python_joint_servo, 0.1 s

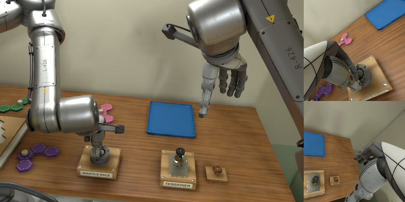R joints 69 66 -32 109 -110 97 -131, 590 -236 303, 0 0 -100, 100 0 0, 104, tips 9 -10 133, 25 112 135, 7 113 135, -11 113 131. L joints 99 28 -103 135 70 -98 169, 469 22 67, 1 -1 -100, -76 -65 0, 0, tips 19 -45 120, 20 -56 123, 7 -47 76, -11 -44 67. Torso joints 672. Camera 69 -454 639, 67 50 -54, 64 -77 7
right.servo_j([1.210, 1.160, -0.560, 1.897, -1.925, 1.694, -2.286])
right.gripper.move(0.104)
right.move_thumb(0.009, -0.010, 0.133)
right.move_index(0.025, 0.112, 0.135)
right.move_middle(0.007, 0.113, 0.135)
right.move_ring(-0.011, 0.113, 0.131)
left.servo_j([1.728, 0.491, -1.802, 2.351, 1.215, -1.707, 2.956])
left.gripper.move(0.000)
left.move_thumb(0.019, -0.045, 0.120)
left.move_index(0.020, -0.056, 0.123)
left.move_middle(0.007, -0.047, 0.076)
left.move_ring(-0.011, -0.044, 0.067)
torso.move(0.672)

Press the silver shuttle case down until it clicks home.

right.servo_j([1.213, 1.155, -0.564, 1.889, -1.927, 1.694, -2.289])
left.servo_j([1.708, 0.489, -1.823, 2.337, 1.190, -1.699, 2.950])
left.move_thumb(0.019, -0.048, 0.121)
left.move_index(0.021, -0.052, 0.121)
left.move_middle(0.007, -0.047, 0.073)
left.move_ring(-0.011, -0.044, 0.066)
